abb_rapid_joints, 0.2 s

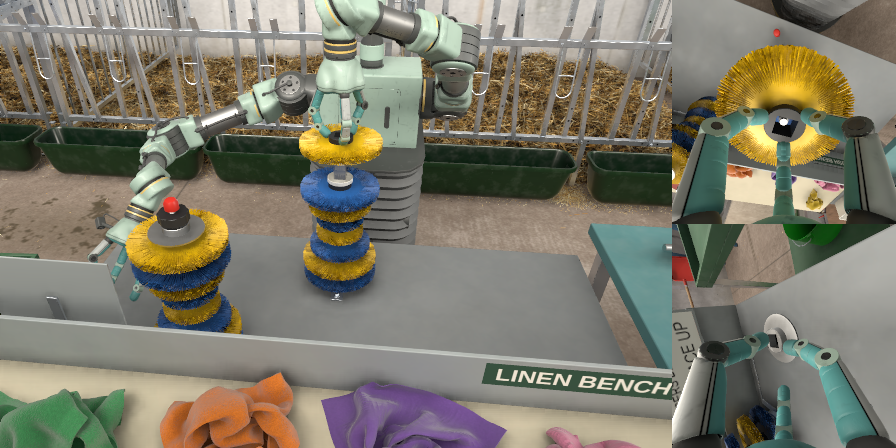R joints 49 66 -46 94 -161 75 53, 606 -546 54, 65 -30 -70, -42 62 -66, 56, tips 0 -28 147, 7 4 147, -63 36 147. L joints 126 -1 -87 58 -116 141 147, 476 -42 382, 2 1 -100, -73 68 -1, 42, tips 0 30 146, 24 -15 146, -25 -15 146. Torso joints 193. Base. Camera 1411 49 807, -82 -9 -57, -11 99 0
T_ROB_R: MoveAbsJ [48.6,66.4,-46.5,93.6,-160.8,75.3,53.4], vmax, fine, tool0;
T_ROB_R: g_MoveTo 56.2;
T_ROB_R: Set_thumb [0.0,-28.2,146.8];
T_ROB_R: Set_index [6.7,3.7,146.9];
T_ROB_R: Set_middle [-62.8,36.2,146.9];
T_ROB_L: MoveAbsJ [125.7,-0.9,-87.0,57.9,-115.9,141.3,146.9], vmax, fine, tool0;
T_ROB_L: g_MoveTo 42.4;
T_ROB_L: Set_thumb [0.0,30.1,145.7];
T_ROB_L: Set_index [24.4,-14.6,145.5];
T_ROB_L: Set_middle [-25.0,-15.1,145.6];
Set_torso [192.5];
Set_base [0.0,0.0,0.0];

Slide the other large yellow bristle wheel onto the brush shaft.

T_ROB_R: MoveAbsJ [48.7,66.4,-46.5,93.7,-160.9,75.4,53.4], vmax, fine, tool0;
T_ROB_R: g_MoveTo 55.9;
T_ROB_R: Set_thumb [0.0,-28.4,146.5];
T_ROB_R: Set_index [6.6,3.7,146.9];
T_ROB_R: Set_middle [-62.9,36.2,146.8];
T_ROB_L: MoveAbsJ [120.6,1.5,-83.7,66.0,-117.3,137.5,155.1], vmax, fine, tool0;
T_ROB_L: g_MoveTo 27.8;
T_ROB_L: Set_thumb [0.0,3.0,133.0];
T_ROB_L: Set_index [-8.5,4.8,124.9];
T_ROB_L: Set_middle [7.3,4.5,124.9];
Set_base [0.0,0.1,0.0];
